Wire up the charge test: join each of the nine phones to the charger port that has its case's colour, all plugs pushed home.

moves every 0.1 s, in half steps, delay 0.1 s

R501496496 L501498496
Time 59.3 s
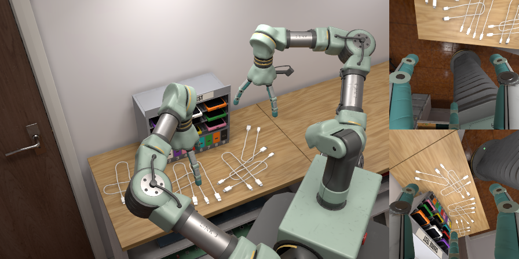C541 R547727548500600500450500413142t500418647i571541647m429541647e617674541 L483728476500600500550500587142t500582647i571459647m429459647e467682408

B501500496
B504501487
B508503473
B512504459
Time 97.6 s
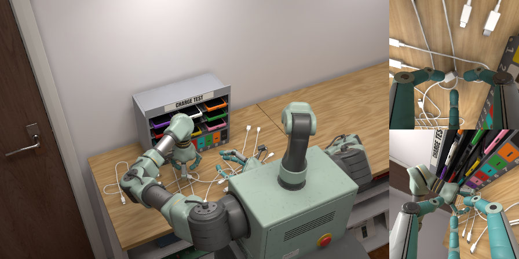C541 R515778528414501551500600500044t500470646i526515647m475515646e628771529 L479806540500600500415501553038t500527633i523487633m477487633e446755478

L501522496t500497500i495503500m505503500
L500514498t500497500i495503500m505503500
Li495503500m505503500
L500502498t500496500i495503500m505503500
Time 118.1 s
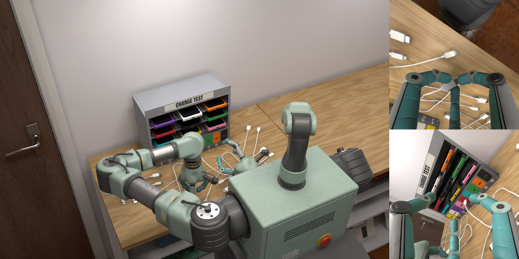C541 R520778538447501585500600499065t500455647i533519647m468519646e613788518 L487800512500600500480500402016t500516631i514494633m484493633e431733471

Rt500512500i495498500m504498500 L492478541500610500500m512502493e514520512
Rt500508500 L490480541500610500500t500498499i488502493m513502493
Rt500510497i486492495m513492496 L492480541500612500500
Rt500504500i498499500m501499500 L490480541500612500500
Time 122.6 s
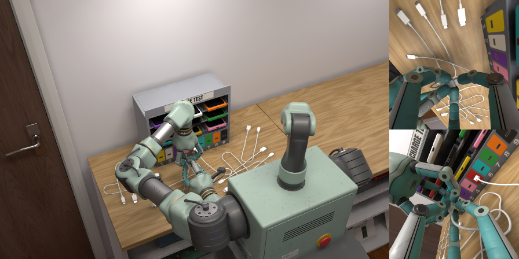C541 R484789534459499591501600502011t500483647i509506647m490506647e573796504 L481789539501600500446500584017t500516632i515494633m485492633e444744481

Rt500535476i465478462m539477460
Rt500537472i464477459m537476457
Ri464478458m537477456 Lt500497497i489504493m510506493
Rt500535473
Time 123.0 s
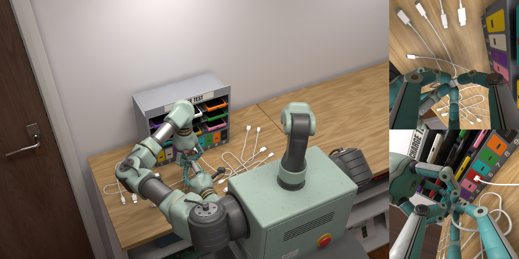C541 R484789534459499591501600502002t500487645i505505644m496505645e573796505 L481789538501600500446501584016t500515632i515494633m485492633e444745481

Rt500535474
Lm510505494
L500492500t500499499i495501497m505502497
L498484502t500501500i500499500m500499500
L486472500t500502500i502499500m499499500
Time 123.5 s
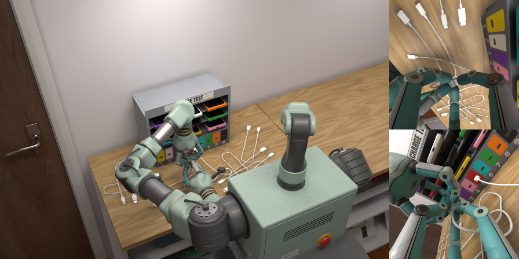C541 R484789534459499591501600502002t500487645i505505644m496505645e573796505 L481789539501600500446501584016t500515631i515495633m485492633e444745481

L470460496t500504500i503498500m497498500
Rt500534474 L449464487500494500500t500505500i504497500m497498499
L435474475500482500500t500509501i508494500m493496500
R503502507498500500500 L432492470500460500500t500513502i511491500m489493500
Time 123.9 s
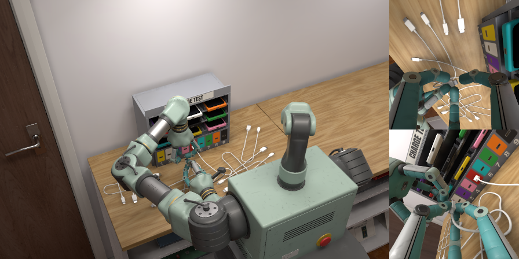C541 R484790534459499591501600502002t500487645i505505644m496505645e573796504 L476784538500600500445500583023t500519631i518493633m482490633e441741480

R507510519494500499500 L442512469500438500500m491494500
R516522545488500496500 L457526474500422500500t500507501e471510465
R522536572482500495500 L469534479500414500500
R520542588482500495500 L478532485500422502500
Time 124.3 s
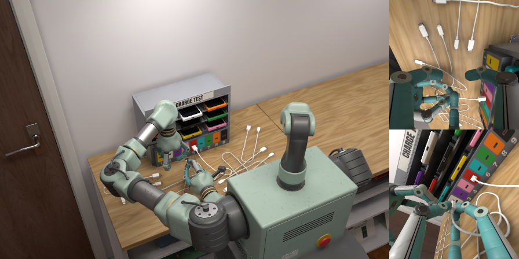C541 R485792538459503591502600498002t500487645i505505644m496505645e575795506 L466786534501600500421500561047t500531633i528485633m473484633e434739473

R509544592484500496500 L485526490500438500500
R497534578 L493514493500460500500i500500499
R492522557 L497506493500478500500
R491512533
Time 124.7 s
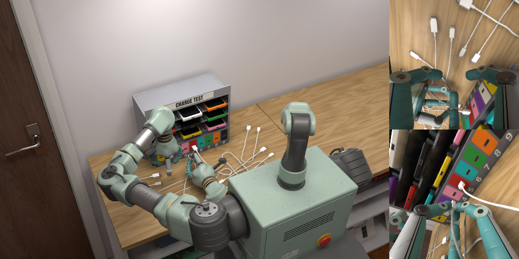C541 R486799552459511591504599490002t500487645i505505644m496505645e579792512 L464790532501600500405500533048t500532633i528484633m472484633e432741470

R495504518498498500500
hold
hold
hold
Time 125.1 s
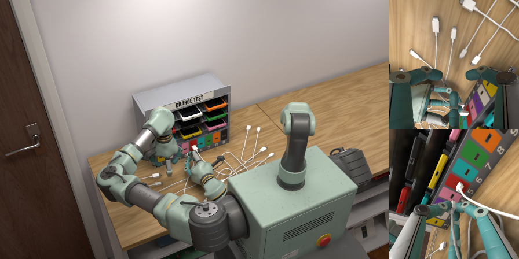C541 R485800555459512590505599489002t500487645i505505644m496505645e578790514 L464790532500600500405500530048t500532633i528484632m472484633e431740470

hold
hold
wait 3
R499496508498504498500
R496496516499506494500 L502496500
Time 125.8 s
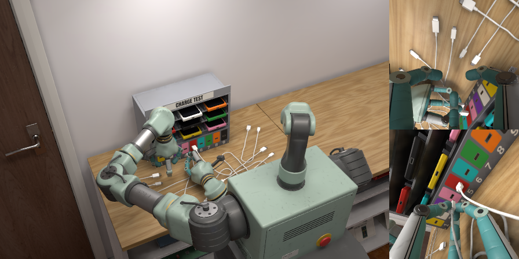C541 R485800555458512590505599489002t500487645i505505644m496505645e578790514 L464790532500600500405500530048t500532633i528484632m472484633e431740470

R491496523
R491496523
R493496521 L502496498
R495496520
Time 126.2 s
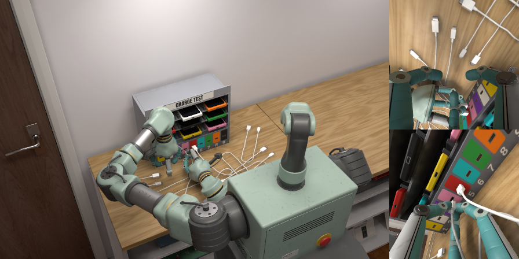C541 R483800558461513591507599489002t500487645i505505644m496505645e576789514 L463790532500600500405500530048t500532633i528484632m472484633e431740470

R495498520e490484515
R493498521e488482514
R493498523e488480516
R492498529m536476457
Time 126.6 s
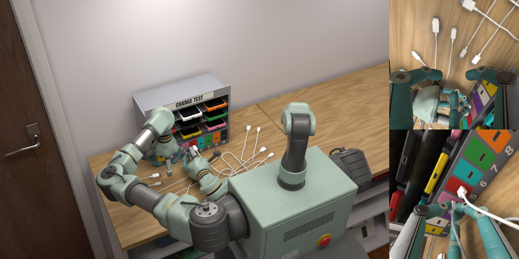C541 R482800561461513591507599489002t500487645i505505644m496505645e575788516 L464790532500600500405500530048t500532633i528484632m472484633e431740470

R491498537
R488498541i465477459
R490496539
hold
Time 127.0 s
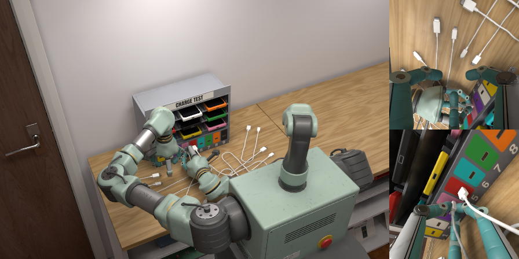C541 R481801563461513591507599489002t500489644i505507644m496506645e574786517 L464790531500600500405500530048t500532633i528484632m472484633e432740470

R495496521504502501500t500532476
R498498514506502503500t500532477
R501500508510502503500
R504500503
